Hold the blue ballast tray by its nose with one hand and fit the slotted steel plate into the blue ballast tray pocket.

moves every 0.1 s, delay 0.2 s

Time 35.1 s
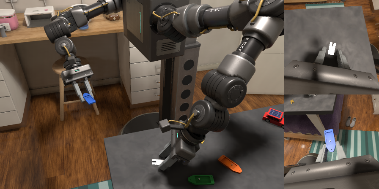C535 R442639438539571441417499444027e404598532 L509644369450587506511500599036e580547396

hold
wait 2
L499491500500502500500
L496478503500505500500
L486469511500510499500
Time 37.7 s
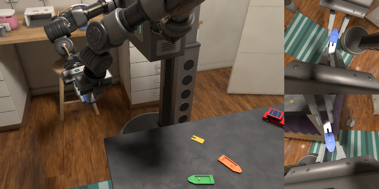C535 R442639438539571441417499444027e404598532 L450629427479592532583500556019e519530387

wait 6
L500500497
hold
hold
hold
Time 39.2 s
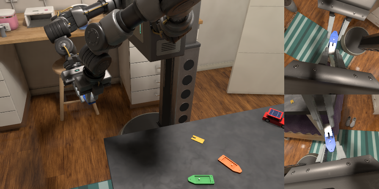C535 R442639438539571441417499444027e404598532 L449630429479592532583500556019e517531388

L497503504501500501500
L496502503502500501500
L496502503502500501500
L496502502502500501500
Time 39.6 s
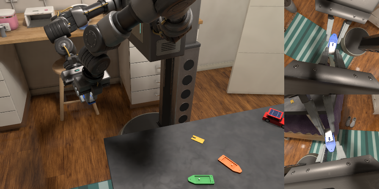C535 R442639438539571441417500444027e404598532 L447632431478592532583500556019e514531388

L497502502
hold
hold
hold
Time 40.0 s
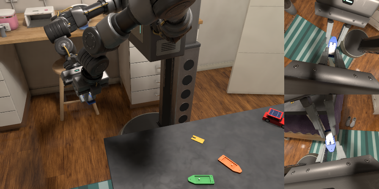C535 R442639438539571441417499444027e404598532 L446632433477591535583499556019e513532387

L500502497
hold
hold
L500501498
hold
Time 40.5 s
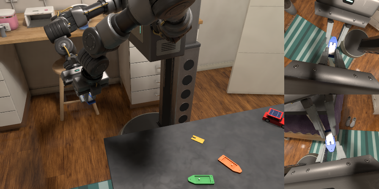C535 R442639438539571441417499444027e404598532 L446632433477591534583499556019e512533387

hold
L500501498500500500523
hold
hold
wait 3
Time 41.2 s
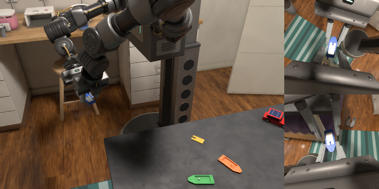C535 R442639438539571441417499444027e404598532 L446633433477591534583499556042e512533387

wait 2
L500502497503500502500
L500503497505500504500
L500504497505500504500
L500504497504501503500
L500503498502501502500
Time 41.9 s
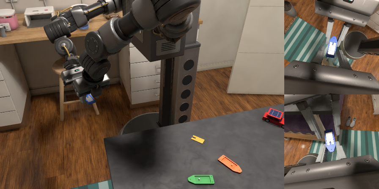C535 R442639438539571441417499444027e404598532 L446633433474589538583500556042e515535385

hold
hold
hold
L500501498500500500481
hold
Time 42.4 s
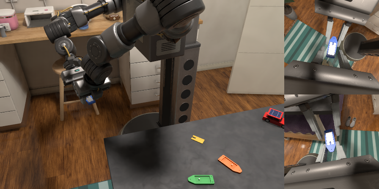C535 R442639438539571441417499444027e404598532 L446634433473587541583500556042e517538384

hold
hold
hold
hold
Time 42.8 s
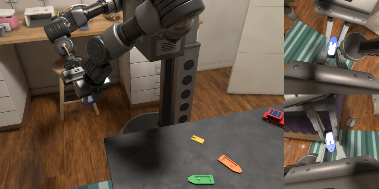C535 R442639438539571441417500444027e404598532 L446634433473587541583500556027e517538384

hold
hold
R500501497500500500519 L500501497500500500504
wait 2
R500502498
R497498502 L503500494
R493490508 L508500486
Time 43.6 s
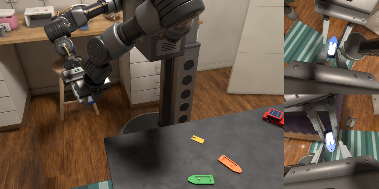C535 R442638438539571441417499444046e404598532 L446634433473587541583500556027e517538384

R488482516 L514500476500495500500
R486479522 L517500468500487500500
R484479525 L519500464500479500500
R485481526 L520500462500473500500
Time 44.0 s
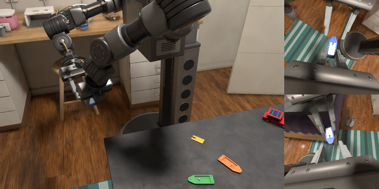C535 R440635441539571441417499444046e402596535 L449634428472587540582500557027e522539382

R486484523 L520500461500470500500
R489489520 L521500459499469500500e532498506
R490491516 L522499457499469499500e527491509
R492493514 L523499458499469499500e522484512
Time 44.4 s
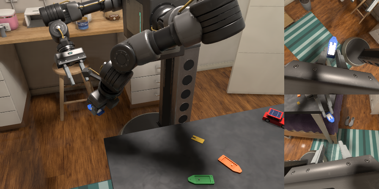C535 R434626452539571441417499444046e395592544 L456634415460587530559500581027e542547380

R493495510 L524499458499468500500e518479514
R497498504 L524500459499468500500
L525500458499469500500
L525501459500469500500
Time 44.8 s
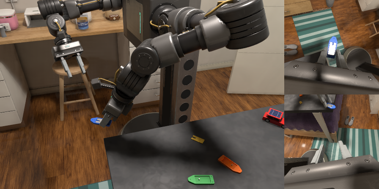C535 R431623459539571441417499444046e392591550 L464634400452587510520500598027e556550383

L525501459500469500500
L525500461500469500500
L525501461500469500500
L525502462500469500500
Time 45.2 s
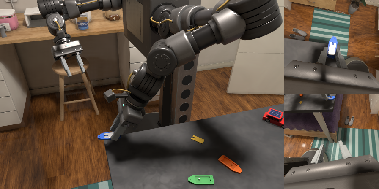C535 R430623459539571441417499444046e392590550 L473633385452587489478500597027e563545387

L525504462500470500500
L526507462500470500500
L524512465500470500500
L522517469500472500500
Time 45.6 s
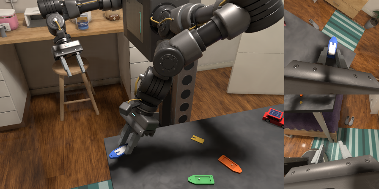C535 R430623459539571441417499444046e392590550 L482634370460587470439500579027e564542389

L517519477500477499500e473490495
L511518485500484500500e475490496
L507516492500490500500e480493496
L504513496
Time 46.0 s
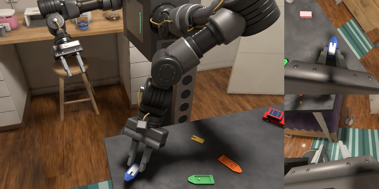C535 R430623459539571441417499444046e392590550 L490639358475587457414500551027e559543386

L503509497
L503506498
hold
hold
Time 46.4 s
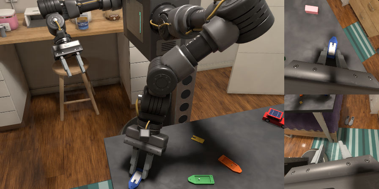C535 R430623459539571441417499444046e392590550 L492644357478587455410500544027e556546384

hold
L502503498501500500519
hold
hold
hold
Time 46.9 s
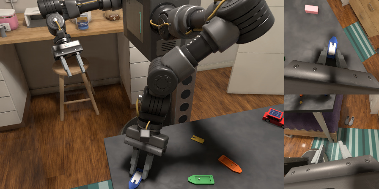C535 R430623459539571441417499444046e392590550 L492644357478587455410500544027e556546384

L501503498500500500500
hold
L502501498
L503492500
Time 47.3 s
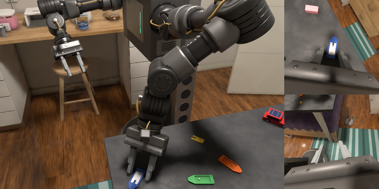C535 R431623459539571441417499444046e392590550 L492644357478586455410501544045e556546384

L505480503
L508469506
L511464507
L512462506
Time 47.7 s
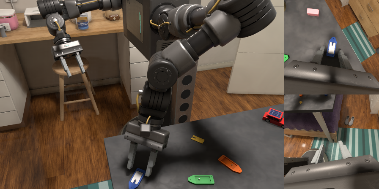C535 R430623459539571441417499444046e392590550 L492639358478587455410500544046e557543385

L512465505
L511471504
L510476503
L509480502
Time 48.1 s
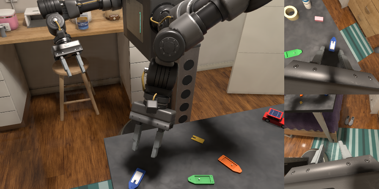C535 R430623459539571441417499444046e392590550 L496624362478587455410501544046e562531394

L507483501
L505490500
hold
hold
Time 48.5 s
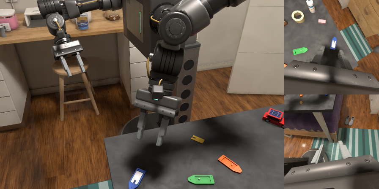C535 R431623459539571441417499444046e392590550 L499616364479587455410501544046e566525401

hold
hold
hold
hold
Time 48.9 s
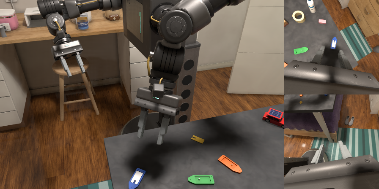C535 R430623459539571441417499444046e392590550 L499615364479587455410501544046e567525401

hold
hold
hold
hold
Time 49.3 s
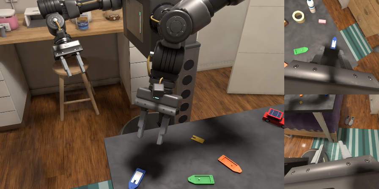C535 R430623459539571441417499444046e392590550 L499615364479587455410501544046e567525401

hold
hold
hold
hold
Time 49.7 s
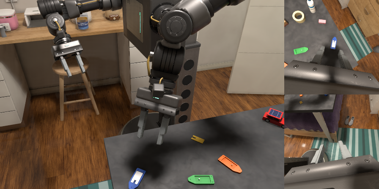C535 R430623459539571441417499444046e392590550 L499615364479587455410501544046e567525401

done
